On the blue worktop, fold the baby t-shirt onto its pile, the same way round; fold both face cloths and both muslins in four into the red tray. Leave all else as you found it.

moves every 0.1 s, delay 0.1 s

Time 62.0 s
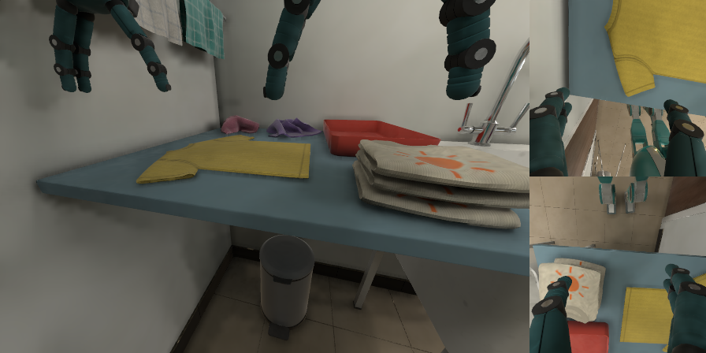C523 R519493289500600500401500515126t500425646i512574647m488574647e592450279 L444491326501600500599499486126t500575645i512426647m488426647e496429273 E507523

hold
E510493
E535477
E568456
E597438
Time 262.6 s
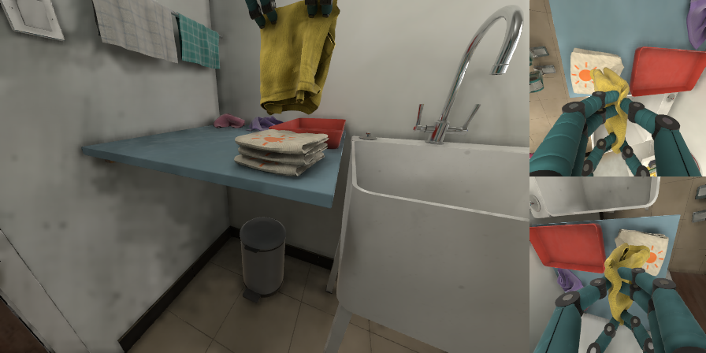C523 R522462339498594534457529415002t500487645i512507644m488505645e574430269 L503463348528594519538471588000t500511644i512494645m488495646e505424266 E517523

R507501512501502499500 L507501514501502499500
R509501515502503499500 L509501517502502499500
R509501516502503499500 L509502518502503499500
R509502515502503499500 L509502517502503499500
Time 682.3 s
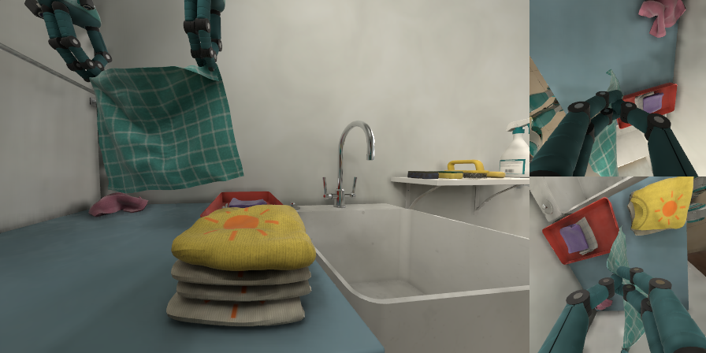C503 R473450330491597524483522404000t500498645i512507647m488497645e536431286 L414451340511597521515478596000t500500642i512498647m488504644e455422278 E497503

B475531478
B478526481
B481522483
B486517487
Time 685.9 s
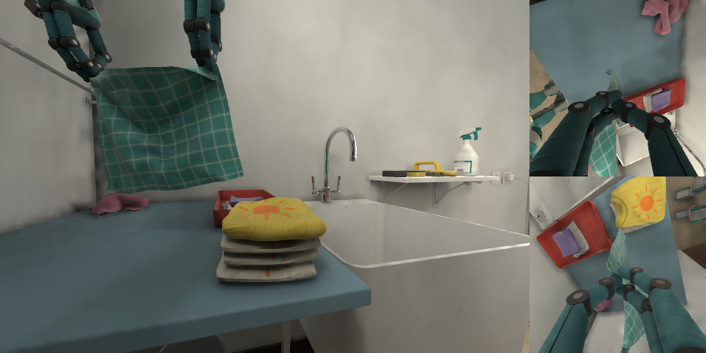C503 R473450330492597524483522404000t500498645i512507648m488497645e535431284 L414451340511597521515478596000t500500642i512498647m488504644e453419274 E497503

R500500499 Le495488491
R498501496500501500500 L498500500500501500500
R495503492500503501500 L497501499500503500500
R492505487500504502500e505499501 L494503499500504500500
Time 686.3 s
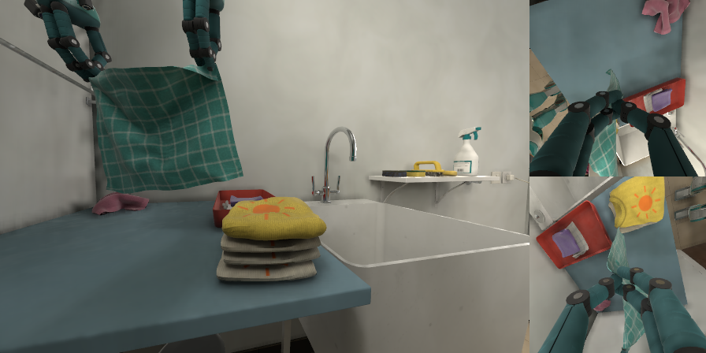C503 R473450329492597524481522404000t500498645i512507648m488497645e535431284 L414451340512597520517478596000t500500642i512498647m488504644e452416272 E497503

R490507484500505502500e508497499 L492504499500505500500
R490509482501506502500 L492505498500506500500
R489509483501506502500 L492505497500506500500
R489510485500506502500 L491507497500506500500
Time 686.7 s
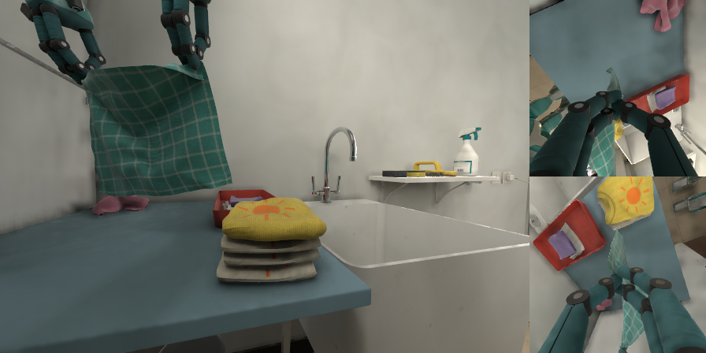C503 R468453322491596526473523406000t500498645i512507648m488497645e537430285 L411453339513597519524478594000t500500642i512498647m488504644e449416272 E497503

R488510485500505502500 L490506497500506500500
R488510485500505502500 L489507497500506500500
R489510486500505502500 L489507496499506500500
R488511488500505502500 L489507496499505500500
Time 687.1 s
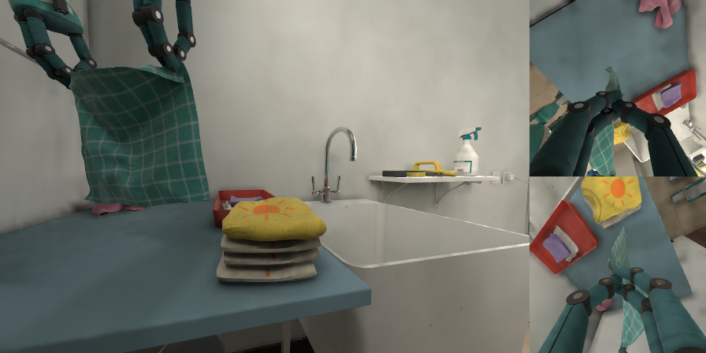C503 R463457315490596527465522409000t500498645i512507648m488497645e536432285 L406456338515597518533478592000t500500642i512498647m488504644e446416273 E497503

R488512489499504501500 L489507496500504500500e494499498
R488513489499502501500 L488509495500502501500e495498499
R488512490 L488509494
R488513490 L488510493
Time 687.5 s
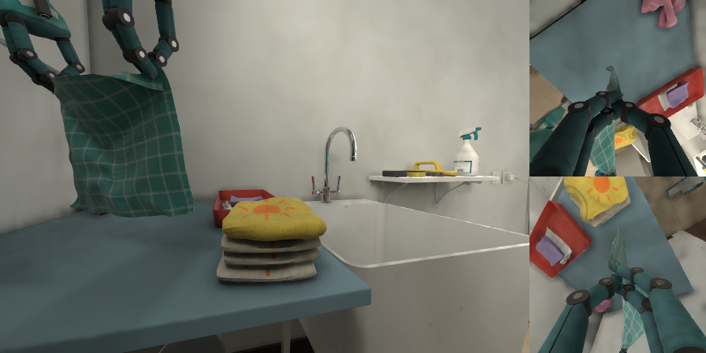C503 R458463311490596527460521411000t500498645i512507648m488497645e534434285 L401459336515597517537479590000t500500642i512498647m488504644e444416273 E497503

R487514490 L487511492499500500500e494498498
R487514491 L486511491e491494495
R487515491499500500500 L486512491e490492493
R488516492499500501500 L486513490e491493493
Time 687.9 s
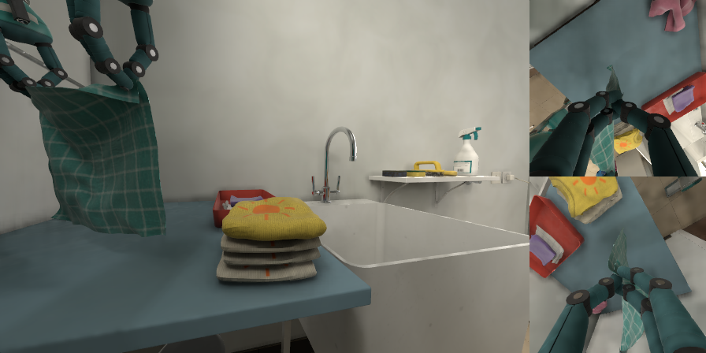C503 R452470306490596527460521411000t500498645i512507648m488497645e529437285 L395465332515597516537479590000t500500642i512498647m488504644e440414271 E497503

R488516493e493505499 L486513490499500501500e492496496
R490513495 L488510492e496500500
R493508497 L492507494e499503503
R496506498499499500500 L496505497e500504504
